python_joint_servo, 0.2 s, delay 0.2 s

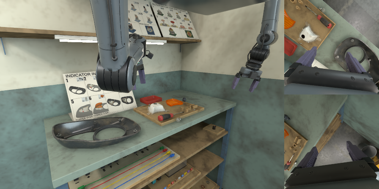R joints -8 109 -82 106 15 1 -44, 134 -626 1008, 26 -1 -96, -66 -73 -18, 94. L joints 14 -6 -44 99 39 -113 35, 393 -45 1070, -5 -16 -99, -45 88 -12, 94. Torso joints 646. Base. Camera -224 364 1217, 79 -55 -26, -58 -82 -2
right.servo_j([-0.136, 1.895, -1.423, 1.845, 0.263, 0.026, -0.760])
right.gripper.move(0.094)
left.servo_j([0.237, -0.102, -0.768, 1.723, 0.673, -1.970, 0.616])
left.gripper.move(0.094)
torso.move(0.646)
base.move(0.000, 0.000, 0.000)

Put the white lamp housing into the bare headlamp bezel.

right.servo_j([-0.137, 1.916, -1.425, 1.861, 0.266, 0.030, -0.756])
left.servo_j([0.247, -0.100, -0.772, 1.736, 0.668, -1.990, 0.628])
torso.move(0.621)
